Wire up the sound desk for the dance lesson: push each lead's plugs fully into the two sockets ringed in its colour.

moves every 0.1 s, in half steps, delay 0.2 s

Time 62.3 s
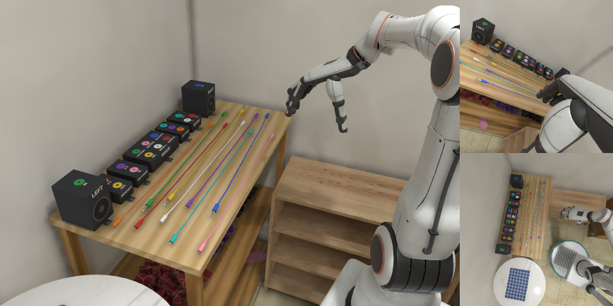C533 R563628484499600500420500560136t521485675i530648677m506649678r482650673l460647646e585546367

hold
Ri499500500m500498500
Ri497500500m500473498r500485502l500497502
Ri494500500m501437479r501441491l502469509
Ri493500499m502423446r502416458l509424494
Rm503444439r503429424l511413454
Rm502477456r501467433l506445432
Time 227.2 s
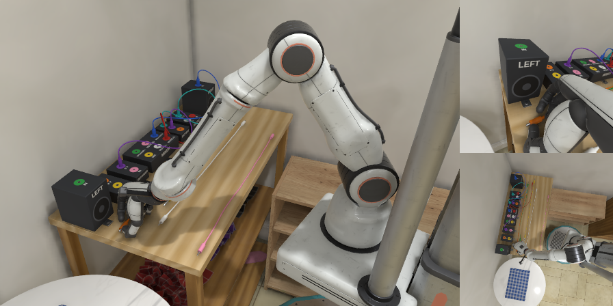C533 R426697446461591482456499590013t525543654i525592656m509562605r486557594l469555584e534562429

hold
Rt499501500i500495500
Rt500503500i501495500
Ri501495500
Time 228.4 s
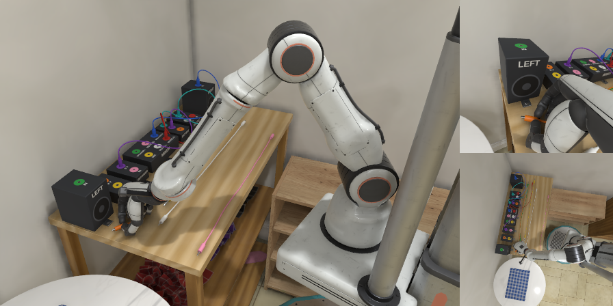C533 R426698446462591482456499590000t525551653i526578655m509562603r486557592l470556582e534562429

Rt500508497i501493497r500500496
Rt500509496m500500496r500501496l500501497
Rt501511495i502490495m500500496r500501496l500501497
Rt501513494i502488494m500500496r500501496l500501497
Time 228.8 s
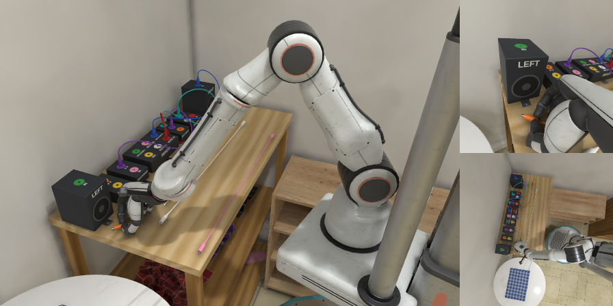C533 R426697446461591483456499590000t525552654i526577656m509561597r486557587l470557578e534562429

Rt502515492i503487492m500500496r499501496l500501497
Rt502517491i503485491m500501497
Rt502519490i503483490r499502498l500501498
Rm500502498
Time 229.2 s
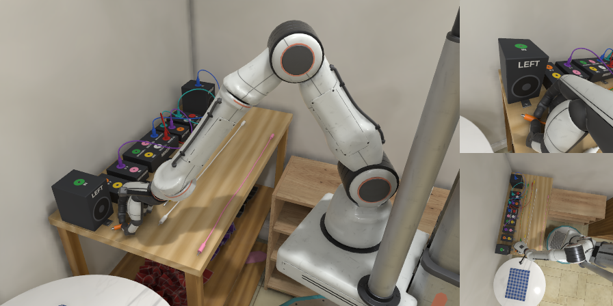C533 R426697446461591483456498590000t525552654i526577656m509561592r486558582l470558574e534562429

Rt501520490i502481489r500502499
Rt501516492i500485492r500502498
Rr500502499
Rt502518490i501483490
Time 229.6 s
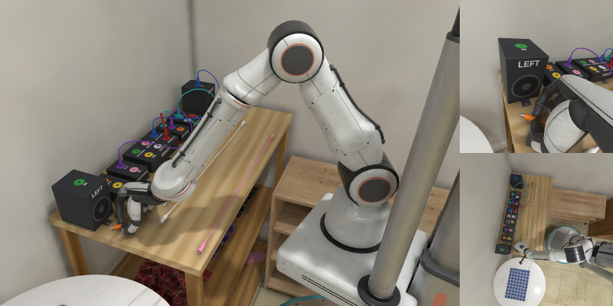C533 R426697446462591482456499590000t526552654i529577656m509564589r486560580l469559572e534562429

Rt503520489i499481488
hold
Ri503482489
hold
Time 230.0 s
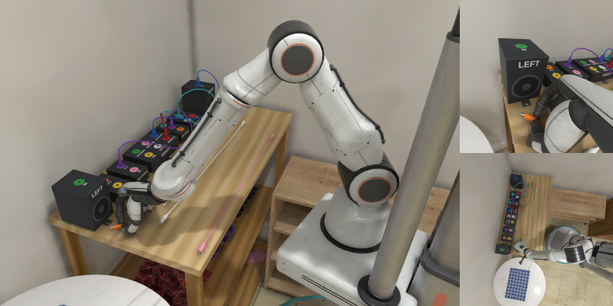C533 R426697446461591482456499590000t524552654i527577656m509564589r486561579l469559572e534562429

Rt503516492i503485492
R502500500t501506497i500494497
R503500497t499499500i499500500
Rt500498500i499501500
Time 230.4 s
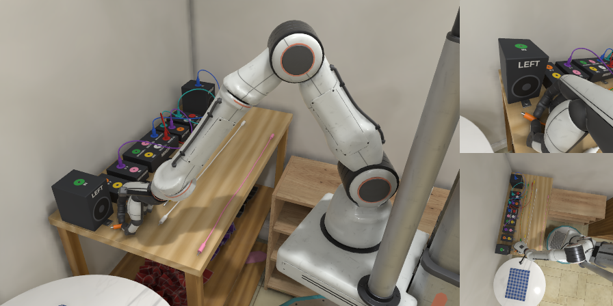C533 R426697446461591482456499590000t524552654i528577656m509564589r486561579l469559572e534562429

Rt500498500i500502500
Rt500497500i499503500
Rt500496500i499504500
Rt500495501
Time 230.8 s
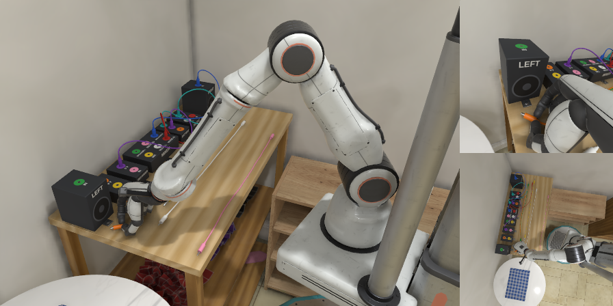C533 R426697446461591483456498590000t524550654i527579656m509564589r486561579l469559572e534562428

Rt500495501
hold
Rt499497501
hold
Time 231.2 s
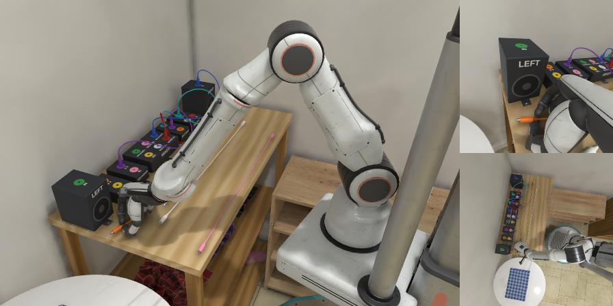C533 R426698446462591482456499590005t525547654i526583656m509564589r486561579l469559572e534562428

Rr501500500l499500500
R498498499
R495498497
R493500497r499500500l501500500
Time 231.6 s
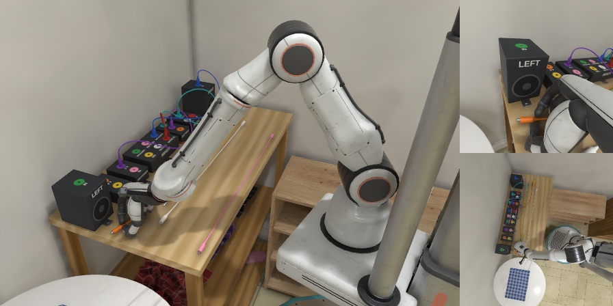C533 R426697446462591482456499590006t524546654i526583656m509564589r486562579l469559572e534562428

R493500497
R493500496t500499501
R493500496
Rt500500502
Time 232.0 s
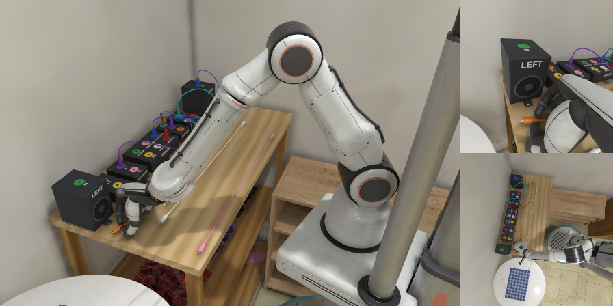C533 R425697445462591482456499590006t524545654i526583656m509564589r486561579l468559572e533562428

hold
hold
hold
Rt500505501i500496501m499498517r500496515l502496513
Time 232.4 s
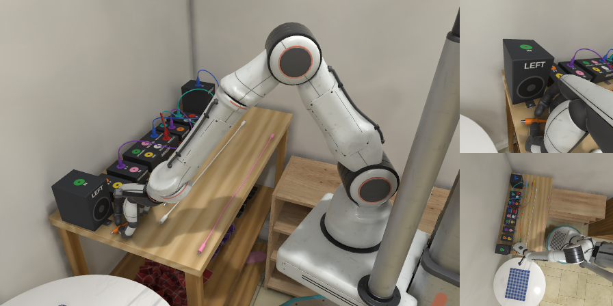C533 R424697444462591482456499590006t524546654i526583656m509564589r486561579l468559572e533563428

R500500502i500496500
Rt500505500i500495500
Rt500501499i500498499r500500503
Rt501508496i502491495m500501498r500500497l500501498
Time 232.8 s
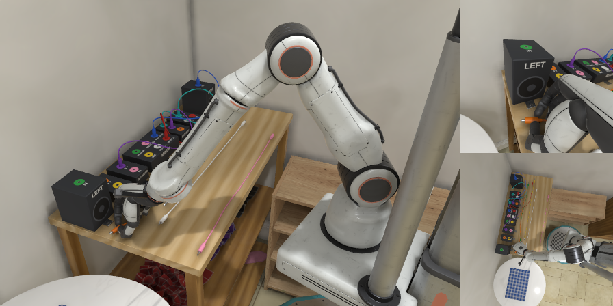C533 R424697444462591482455499590000t525550655i526580657m509561604r486557593l470555584e533562428

Rt501515492i503484490m500500495r500500496l501500496
Rt502519491i504481489r500500496l501501496
Rt501515493i503486492m500500495r500500496l501501496
Rt501512495i502489495m500500496r500500496l501501496
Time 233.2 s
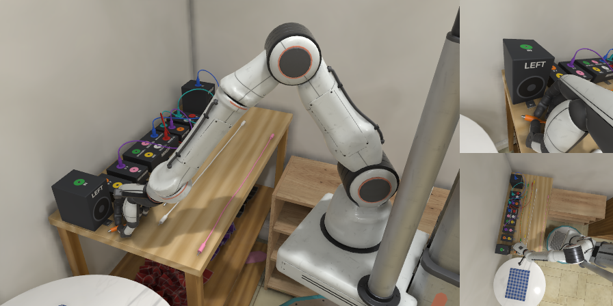C533 R423698444462591482456499590000t525551654i526578655m509562602r486557591l470556582e533563428

Rt500508497i501493497m500500496r500500496
Rt500509496i501492496m500500496r500501496l500501497
Rt501511495i502490495m500500496r500501496l500501497
Rt501514493i502488493m500500496r500501496l500501497
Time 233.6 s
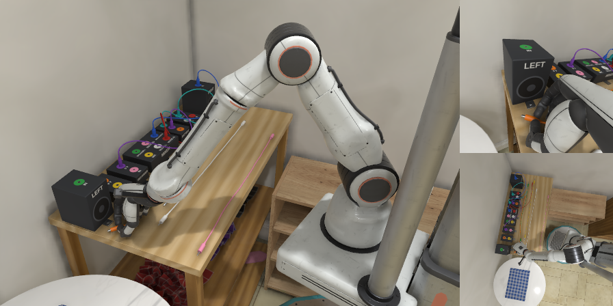C533 R423697445462591482456499590000t525551654i526577656m509561597r486557587l471557578e533563428

Rt501510495i502491495m500500496r499501496l500501497
Rt500508496i501493497m500501496
R504498499500498500500r499502498l500501498
R508494500500490500500t500509496i501492496m500502498l500501499
